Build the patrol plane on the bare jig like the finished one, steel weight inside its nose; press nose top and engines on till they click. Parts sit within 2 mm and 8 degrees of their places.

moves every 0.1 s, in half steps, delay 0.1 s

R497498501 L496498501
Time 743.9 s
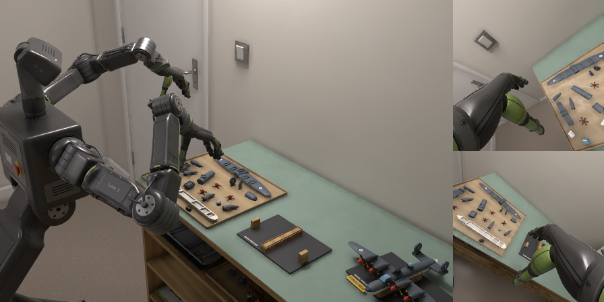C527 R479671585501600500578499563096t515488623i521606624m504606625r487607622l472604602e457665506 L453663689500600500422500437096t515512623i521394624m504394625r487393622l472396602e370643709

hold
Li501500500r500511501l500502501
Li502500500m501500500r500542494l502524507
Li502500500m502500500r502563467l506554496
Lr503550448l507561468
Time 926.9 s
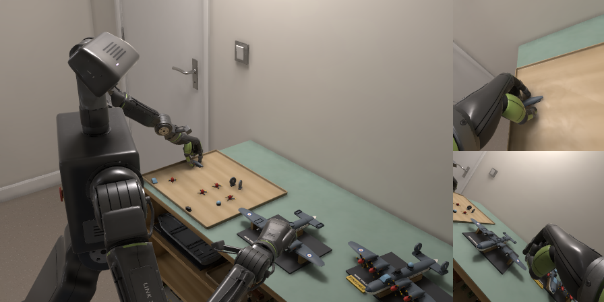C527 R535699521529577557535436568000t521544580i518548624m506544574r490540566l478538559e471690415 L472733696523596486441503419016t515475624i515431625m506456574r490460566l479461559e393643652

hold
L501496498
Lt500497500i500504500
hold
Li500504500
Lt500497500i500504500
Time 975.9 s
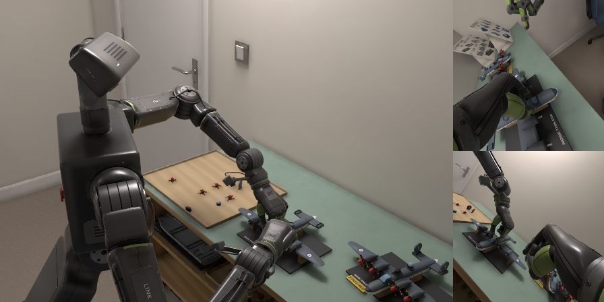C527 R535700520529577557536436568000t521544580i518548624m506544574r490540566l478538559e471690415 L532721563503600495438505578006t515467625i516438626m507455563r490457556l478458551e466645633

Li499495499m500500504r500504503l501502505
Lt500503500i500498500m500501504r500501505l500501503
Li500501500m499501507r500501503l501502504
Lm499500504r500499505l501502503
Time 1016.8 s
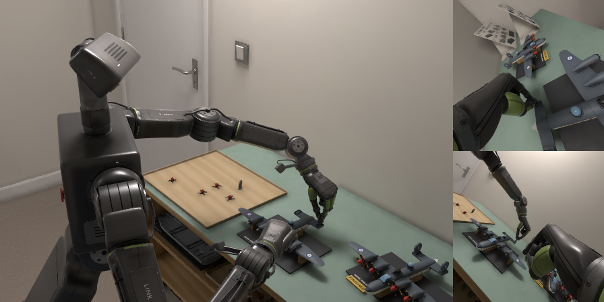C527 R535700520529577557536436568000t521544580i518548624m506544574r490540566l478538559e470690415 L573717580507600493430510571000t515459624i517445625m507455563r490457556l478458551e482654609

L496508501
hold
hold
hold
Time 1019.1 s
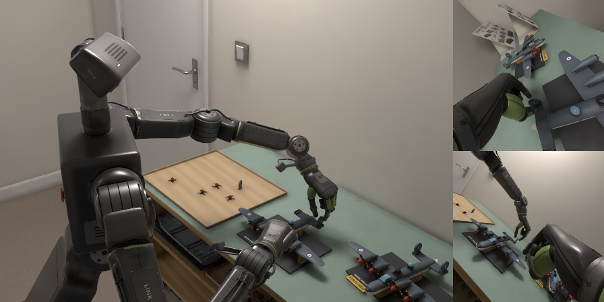C527 R535700520529577557536436568000t521544580i518548624m506544574r490540566l478538559e470690415 L573715580505600493431509571009t515470625i515436626m506456574r490459565l479461560e482653609

L462470541500492500500
L444482565498488499500e445470586
L428492582498484499500e434470593
L416496595500482500500e420474592
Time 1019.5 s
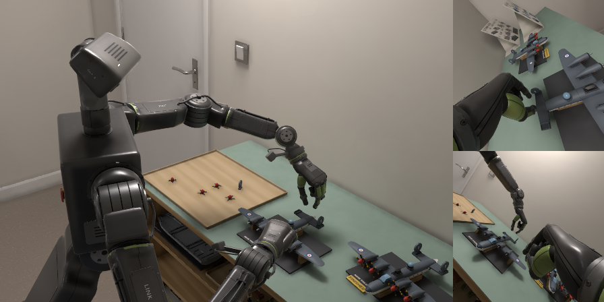C527 R535699520529577557535436568000t521544580i518548624m506544574r490540566l478538559e470690415 L564711591506600493426509566009t515470625i515436626m506456574r490460566l479461560e475648622

L413498598500482500500e415480582
L412496600500482500500e410482572
L412500600499480502500e410488561
L412498600500480500500e404490552
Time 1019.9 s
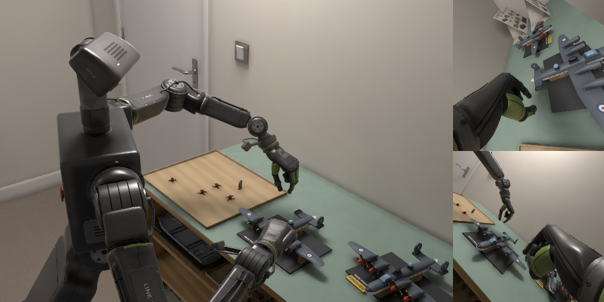C527 R535700520529577557536436568000t521544580i518548624m506544574r490540566l478538559e470690415 L544711615508600494416509553009t515470625i515436626m506456574r490460566l479461560e451642644

L413498598500482500500e403494544
L415500599500482500500e409494535
L412508600499480502500
L419516594499482502500
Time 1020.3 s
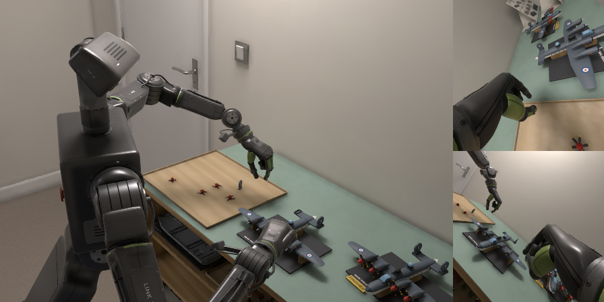C527 R535700521529577557536436568000t521544580i518548624m506544574r490540566l478538559e471690415 L526712637509600495409510540009t515470625i515436626m506456574r490460566l479461560e430641652

L428526580502484501500
L445536563502488501500
L463538542500492500500
L479530522500496500500
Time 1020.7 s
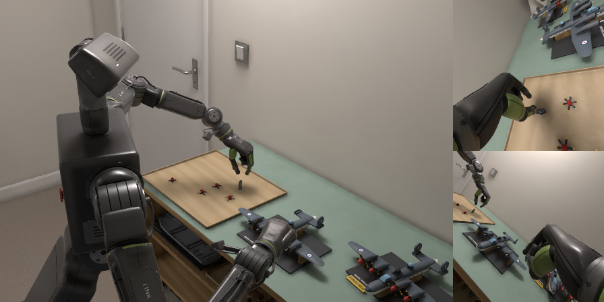C527 R535699521530577557535436568000t521544580i518548624m506544574r490540566l478538559e471690415 L514719651509600496406510532009t515470625i515436626m506456574r490460566l479461560e419644654

L490518509
L498508499
hold
hold
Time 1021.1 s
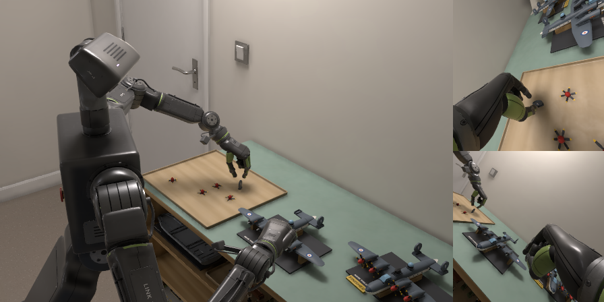C527 R535699521529577557536436568000t521544580i518548624m506544574r490540566l478538559e471690415 L513722653509600497406510531009t515470625i515436626m506456574r490460566l479461560e419646654

hold
hold
hold
L499498496
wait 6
L499500497
L499506497500498500500
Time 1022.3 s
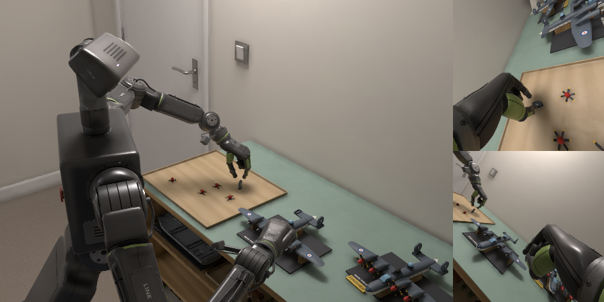C527 R535699521529577557536436568000t521544580i518548624m506544574r490540566l478538559e471690415 L514722652509600497406509531009t515470625i515436626m506456574r490460566l479461560e419646654

L501514498498498499500
L501520498
L501522498
L499522497
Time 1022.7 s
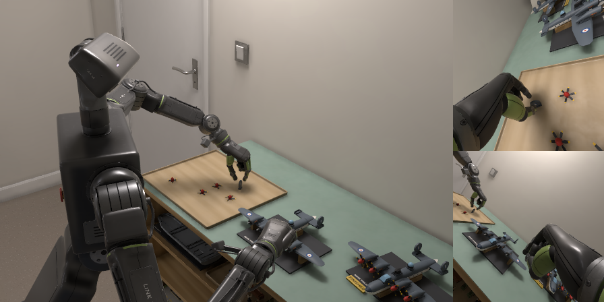C527 R535699521529577557536436568000t521544580i518548624m506544574r490540566l478538559e471690415 L514726652509600496405510530009t515470625i515436626m506456574r490460566l479461560e421648653

L499516497
L501508498
hold
hold
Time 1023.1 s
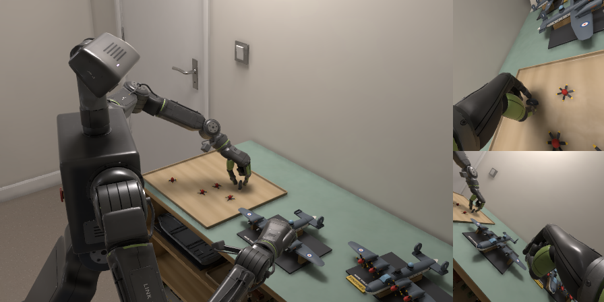C527 R535699521529577557536436568000t521544580i518548624m506544574r490540566l478538559e471690415 L514730652509599495405510530009t515470625i515436626m506456574r490460566l479461560e422649653

hold
Lt500494500i501506500
hold
Lt500494500i501506500
Lt500495500i501506500
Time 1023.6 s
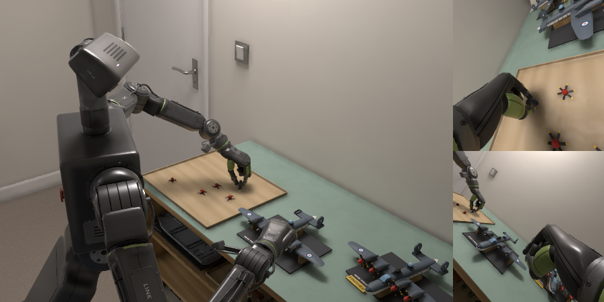C527 R535699521529577557536436568000t521544580i518548624m506544574r490540566l478538559e471690415 L514730652509599496405510530001t515465625i516442626m506456574r490460566l479461560e422649653

Lt500495500i500506500
Lt500495500i500506500
Lt500498499i500503499
Lt500494497i501507497m500500499r500500499l500500499
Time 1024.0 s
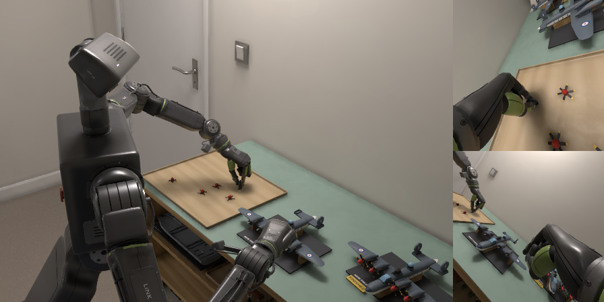C527 R535699521529577557536436568000t521544580i518548624m506544574r490540566l478538559e471690415 L514730652509599496405510530000t515462625i516446626m506456574r490460566l479461560e422649653

Lt501489496i502511496m501500497r500500497l501500497
Lt501487495i502512495
Lt501488496m500500497r500500497l501499497
L499494497m500500497r500500497l501499497e500494500
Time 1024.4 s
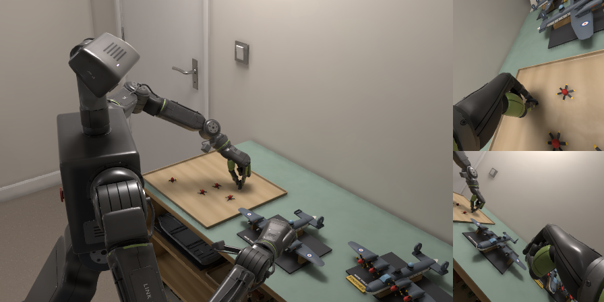C527 R535699521529577557536436568000t521544580i518548624m506544574r490540566l478538559e471690415 L514730652509599496405510530000t515461624i516447625m507456571r490460563l479461557e422649653

L499486497m500500497e502488501
L499470496m500500497r500500497l500500498
L503454492500502500500
L512442483500504500500m500500497r500499497l500500498
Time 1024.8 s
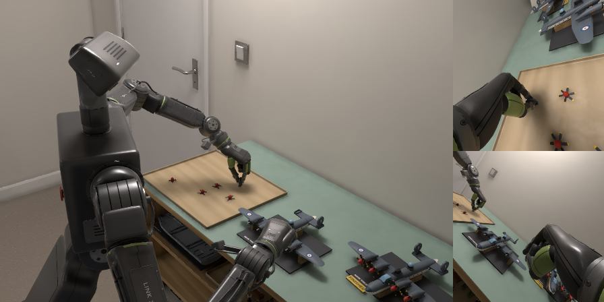C527 R535700521529577557536436568000t521544580i518548624m506544574r490540566l478538559e471690415 L514724652509599496405510531000t515461624i516447625m506456567r491460559l479460554e421646654

L528428465500510500500
L546428444500516500500m500500497l500499498
L565440421500520500500m500500497r499499498e560476492
L576460408499524502500
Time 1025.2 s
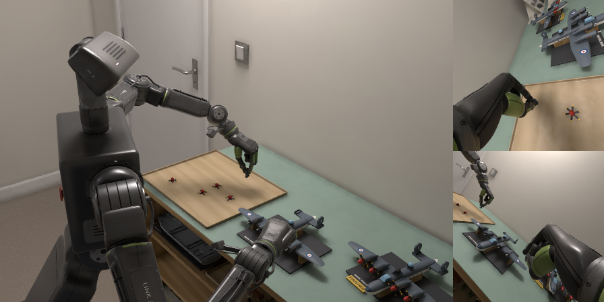C527 R535700521529577557536436568000t521544580i518548624m506544574r490540566l478538559e471690415 L524711641509599495409510541000t515461624i516447625m506456564r490459557l479460552e427641653

L580476403501526503500
L581490400501526503500m500499499r500498499l500499499
L581496400502526501500e601506456
L581498402500526500500e603510446
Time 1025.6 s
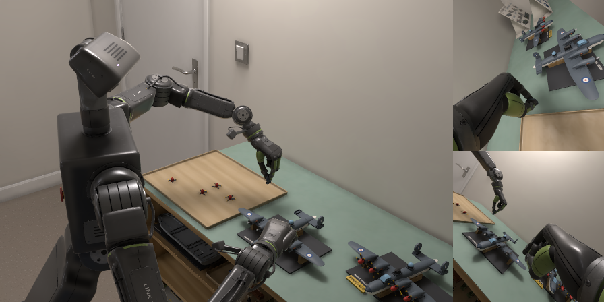C527 R535699521529577557536436568000t521544580i518548624m506544574r490540566l478538559e471690415 L541708619506600494419508558000t515461624i516447625m506455562r490457556l478459551e448641646

L579500405500526500500e600518436
L568508414500522500500e585524435
L555516431501518498500e567524439
L536524454501512498500
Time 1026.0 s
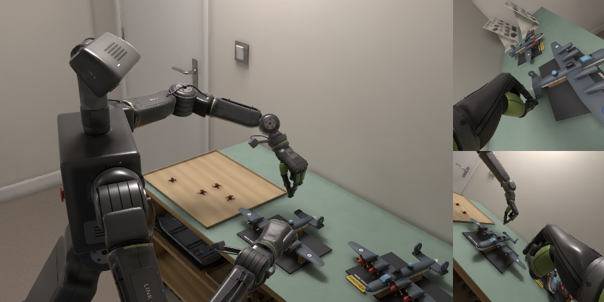C527 R535699520530577557536436568000t521544580i518548624m506544574r490540566l478538559e470690415 L556710601504600493430508571000t515461624i516447625m506455562r490457555l478458550e466645632

L518532475502506501500
L506526489
L501516498501502498500
L499508502
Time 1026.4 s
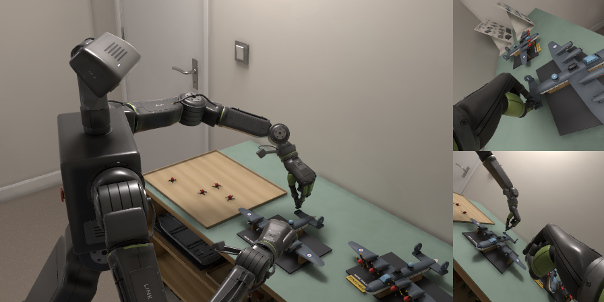C527 R535700520529577557536436568000t521544580i518548624m506544574r490540566l478538559e470690415 L559716597504600494432507573000t515461624i516447625m506455562r490457555l478458550e471650627

hold
hold
hold
L496498501
hold
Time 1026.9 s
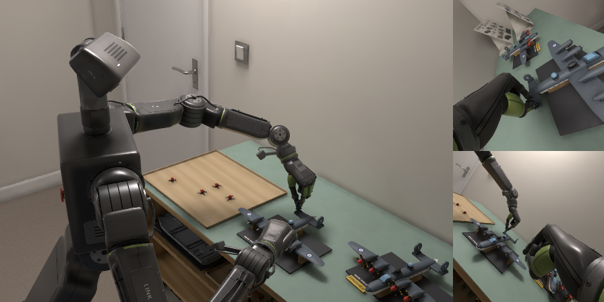C527 R535700520529577557536436568000t521544580i518548624m506544574r490540566l478538559e470690415 L559717597504600494432507573000t515461624i516447625m506455562r490457555l478458550e471650627

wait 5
L497498501
hold
hold
hold
L497502501500496500500
L497506501500494500500
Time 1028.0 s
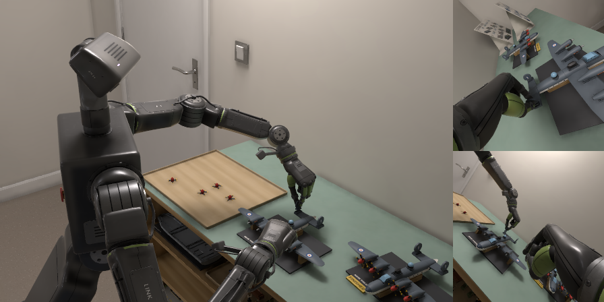C527 R535700520529577557536436568000t521544580i518548624m506544574r490540566l478538559e470690415 L559717598504600494432507573000t515461624i516447625m506455562r490457555l478458550e470650628

L496510501
L496508501500498500500
L497504501
hold
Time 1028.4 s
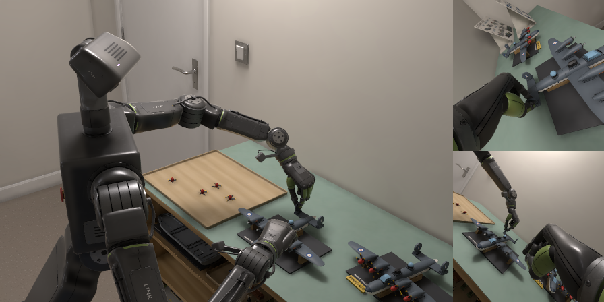C527 R535700520529577557536436568000t521544580i518548624m506544574r490540566l478538559e470690415 L559719598504600494430507571000t515461624i516447625m506455562r490457555l478458550e470651628

hold
hold
hold
L498496499
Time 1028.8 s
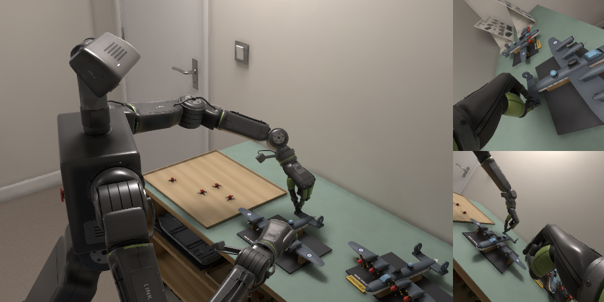C527 R535700520529577557536436568000t521544580i518548624m506544574r490540566l478538559e470690415 L559719598504600494430507571000t515461624i516447625m506455562r490457555l478458550e470651628

L498494499
L497490501
L496490501
L496490501
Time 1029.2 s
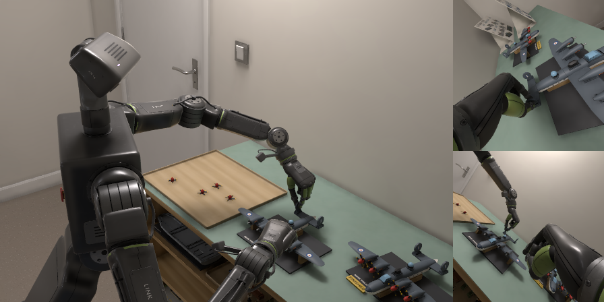C527 R535700520529577557536436568000t521544580i518548624m506544574r490540566l478538559e470690415 L559718598504600494430507571000t515461624i516447625m506455562r490457555l478458550e470651628

L497492501
hold
hold
hold
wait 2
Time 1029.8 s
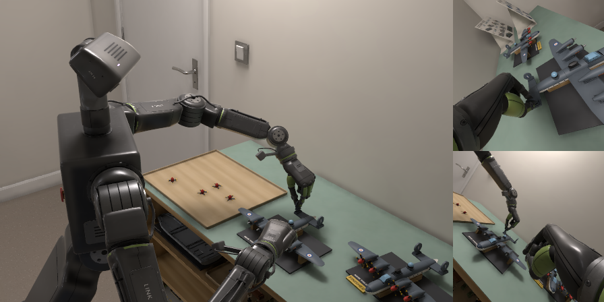C527 R535700520529577557536436568000t521544580i518548624m506544574r490540566l478538559e470690415 L559717598504600494430507571000t515461624i516447625m506455562r490457555l478458550e470650628

Lt502488496i502511496
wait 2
L498498499
L498500499
hold
L498502499
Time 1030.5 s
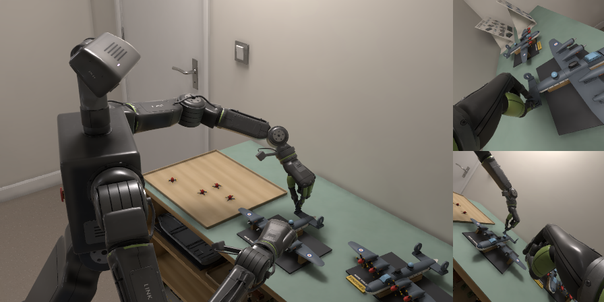C527 R535700520529577557536436568000t521544580i518548624m506544574r490540566l478538559e470690415 L559717598504600494430507571000t515460624i517446626m506455562r490457555l478458550e470650628

L498504499
L496506499
L496504499
hold
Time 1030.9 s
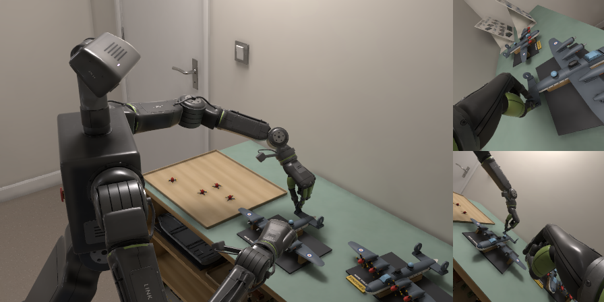C527 R535700520529577557536436568000t521544580i518548624m506544574r490540566l478538559e470690415 L559719598504600494430507571000t515460624i517446626m506455562r490457555l478458550e470651628

hold
hold
hold
hold
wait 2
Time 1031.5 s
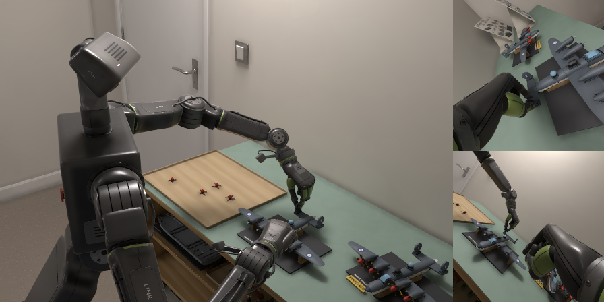C527 R535700520529577557536436568000t521544580i518548624m506544574r490540566l478538559e470690415 L559719598504600494430507571000t515460624i517446626m506455562r490457555l478458550e470651628

hold
hold
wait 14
Lt501494498i501507498
Lt500499500i500501500
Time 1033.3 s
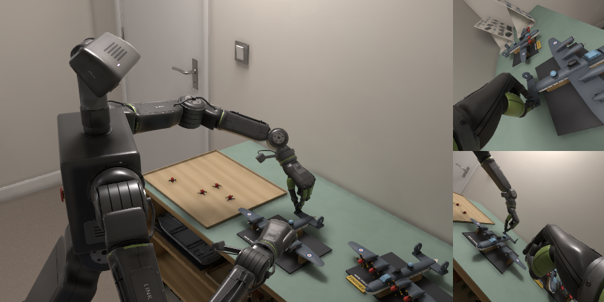C527 R535700520529577557536436568000t521544580i518548624m506544574r490540566l478538559e470690415 L559719598504600494430507571000t515460624i517446626m506455562r490457555l478458550e470651628

Lt500502500i500498500
Lt500504500i500496500
Lt500508499i499491499m500500502r500501502l500501501
Lt500508500m500501505r500502504l501502505
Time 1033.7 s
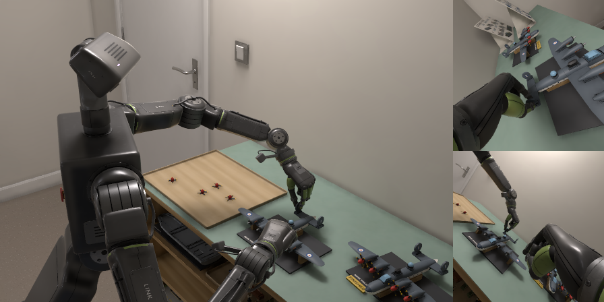C527 R535700520529577557536436568000t521544580i518548624m506544574r490540566l478538559e470690415 L559719598504600494430507571000t515463624i516443626m506455562r490457556l478458550e470651628

Lt500505500m500503506r500504505l500501504
Li499498500m500500505r500502506l501502504
Lm500500504r500500504l500501504
Lm500499504r500499503l501501504
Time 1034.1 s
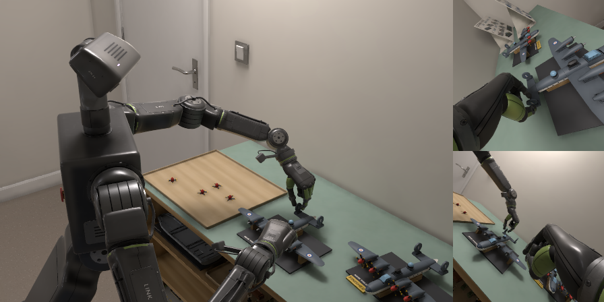C527 R535700520529577557536436568000t521544580i518548624m506544574r490540566l478538559e470690415 L559719598504600494430507571008t515470624i515436625m507457568r490460561l478460555e470651628

L498494499m500499503r500500502l500499503
L498488499m500500502r500500502l500500502
L497476501m500500502r500500502l500500501
L497464501
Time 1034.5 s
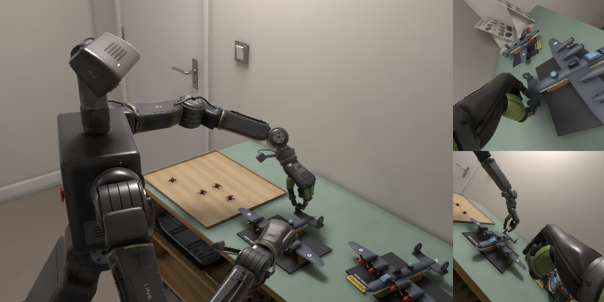C527 R535700520529577557536436568000t521544580i518548624m506544574r490540566l478538559e470690415 L559717597504600494430507571009t515470624i515436625m507456572r490460565l478461559e470650628

L497458501
L498466499
L498480499e503486499
hold
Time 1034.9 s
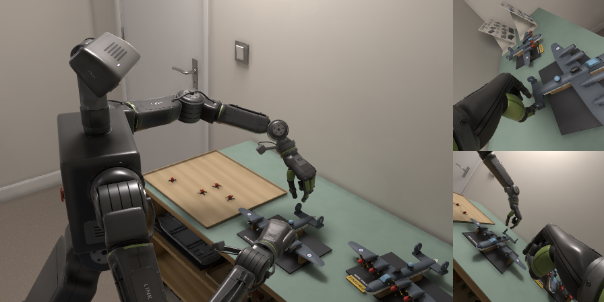C527 R535699520529577557536436568000t521544580i518548624m506544574r490540566l478538559e470690415 L559710598504600494430507571009t515470624i515436625m507456574r490459566l478461560e469646629

hold
hold
hold
Lt500501500i500499500m499500501
Lt500509502i500489502m499500510
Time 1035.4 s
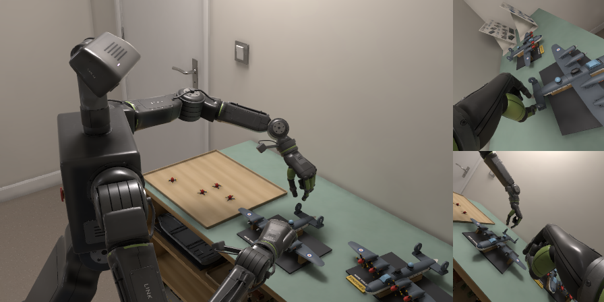C527 R535700520529577557536436568000t521544580i518548624m506544574r490540566l478538559e470690415 L559710598504600494430507571009t515470624i515436625m507456574r490459566l478461560e470646629

Lt500523503i502476503m498493530
Lt500535500i505466500m498465546
Lt500533497i505471497m498447539
Li507482496m501449520
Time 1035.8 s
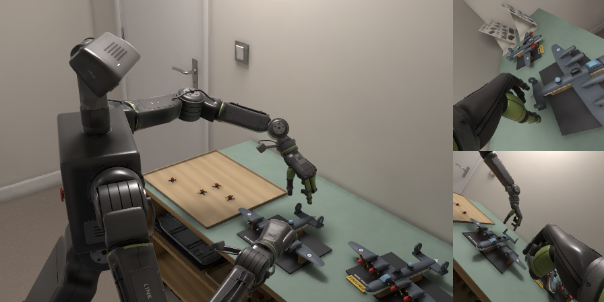C527 R535700520529577557536436568000t521544580i518548624m506544574r490540566l478538559e470690415 L559710598504600494430507571074t515503626i519401626m503426622r490459566l478461560e470646629

Lm503469504
Li503497499m502486499
hold
hold
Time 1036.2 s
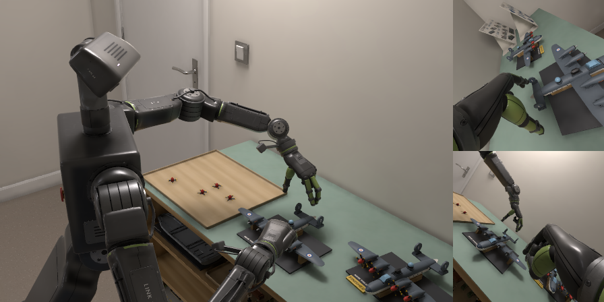C527 R535700520529577557536436568000t521544580i518548624m506544574r490540566l478538559e470690415 L559710598504600494430507571096t515512623i524396625m506394625r490459566l478461560e470646629

L497496501t500498501i500501500m500501500
L497492501t500483501i500512500m500513500
L497486501t500484501i500511500
L498482499t501488500i500508499m500512500
L496480501i500509499m500512500
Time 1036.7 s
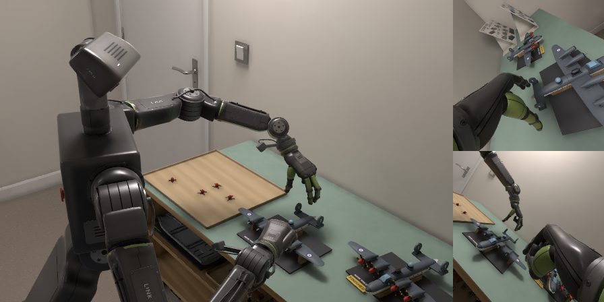C527 R535700520529577557536436568000t521544580i518548624m506544574r490540566l478538559e470690415 L559709598504600494430507571077t515499624i523408626m506406625r490459566l478461560e469645629

L487486506501502498500t500498498i500512500m500512500
L474494514503504499500t500498498i500512500m500512500
L452498527503508497500t500490500i500512500m500512500
L432498541506510496500t500488500i500512500m500512500
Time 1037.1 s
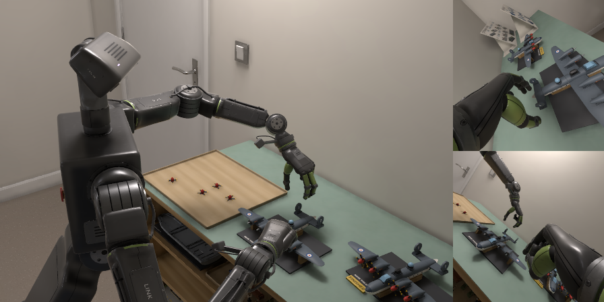C527 R535700520529577557536436568000t521544580i518548624m506544574r490540566l478538559e470690415 L556707600505600495432507573058t515494624i523421625m506420625r490459566l478461560e464643634

L412498555508514495500t500489500i500512500m500512500e428484557
L397498560508516495500t500490500i500511500m500511500
L391504565508516495500t500490500i500505500m500505500
L391512565510518495500t500489500i500504500m500504500
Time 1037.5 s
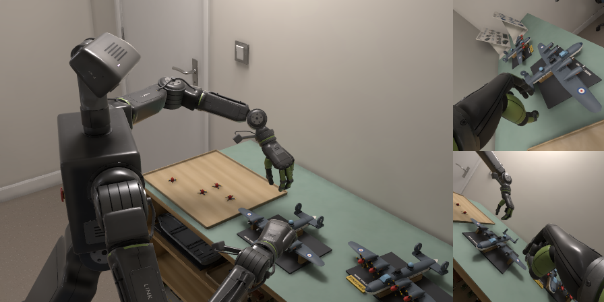C527 R535700520529577557535436568000t521544580i518548624m506544574r490540566l478538559e471690415 L537707612509600501440505580030t515480625i524435625m506435625r490459566l478461560e445641647

L391528565511518493500t500499500
L394542564509518493500t500496499i500504499m500505499r500500499l501500499e405510527
L403554556506516494500t500498500i500501500m500501500r500501500l501500500
L416558548506512496500t500493499i500502499m500501499r500500499l500500499
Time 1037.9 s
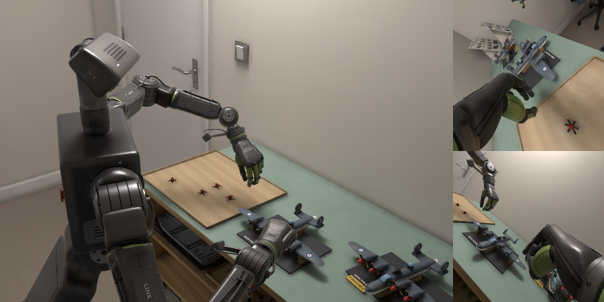C527 R535699521529577557535436568000t521544580i518548624m506544574r490540566l478538559e471690415 L517712625515599506449502586021t515474624i524438625m506438625r490459566l479461559e429643652

L438554535506510496500t500496500i500499500m500498500r500500501l500500501
L459544524i500501500m500501500
L479530510503504499500t500495499i500502500m500503500r500500499l500499499
L493516502t500499500i500499500m501500500r499500500l500499500
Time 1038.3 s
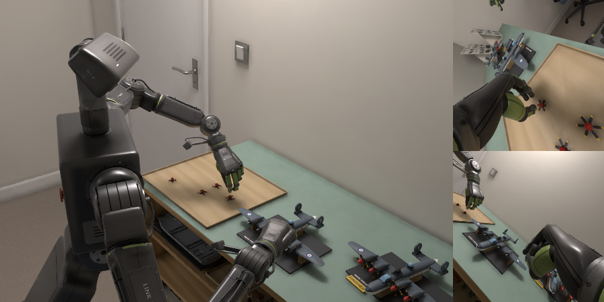C527 R535699521529577557536436568000t521544580i518548624m506544574r490540566l478538559e471690415 L503725634519598509456501590015t515468624i524439625m506439625r490460566l479461560e418647654

L501506498t500501500m500498500l501500500
Lr500500501l500501501
hold
hold
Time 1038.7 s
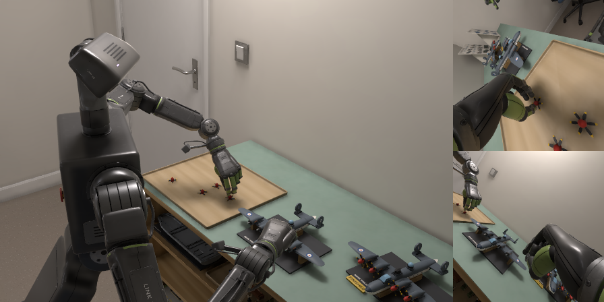C527 R535700521529577557536436568000t521544580i518548624m506544574r490540566l478538559e471690415 L503727634519598509457500590015t515468624i524438625m506438625r490460566l479461560e418647654

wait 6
L499498497
hold
hold
hold
L501500498
L501504498
L502510501498500499500
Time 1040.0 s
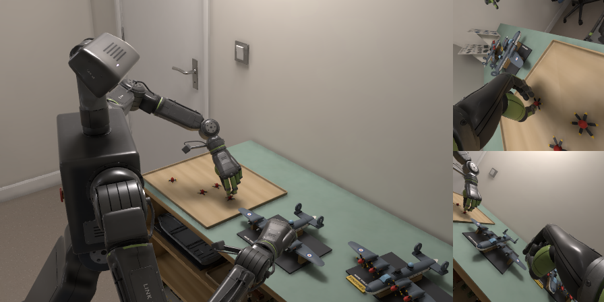C527 R535699521529577557536436568000t521544580i518548624m506544574r490540566l478538559e471690415 L503727634519598509457500590016t515469624i524438625m506438625r490460566l478461560e419647654

L504516501
L504518501
L502516501
L500512500
